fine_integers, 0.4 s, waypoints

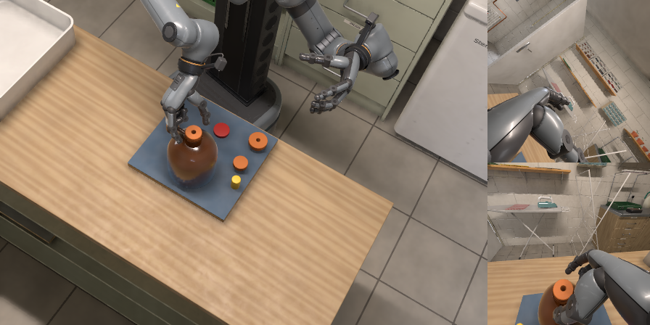R 521 349 211, 4 53 -85, 97 -23 -9, 42, tips 16 6 123, 27 86 125, 6 44 74, -13 40 66. L 314 513 384, 82 -57 8, -57 -82 1, 96, tips 17 13 122, 29 -106 124, 6 -107 125, -18 -107 121. Camera 1087 875 1476, -41 -26 -88, -68 73 10
52091,34892,21135,-21225,-16339,-5201,4247,1638,605,12323,2716,8642,12524,560,4361,7415,-1312,4019,6586,31382,51314,38415,17936,-5508,19323,9600,1684,1261,12196,2905,-10595,12350,560,-10686,12460,-1799,-10704,12098

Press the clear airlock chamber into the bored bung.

50085,29461,21525,-20166,-16304,-5800,4319,1605,525,12321,2713,8658,12519,560,4369,7423,-1315,4047,6651,31372,51237,38449,17934,-5516,19322,9600,1684,1261,12196,2905,-10594,12350,560,-10686,12460,-1800,-10704,12098
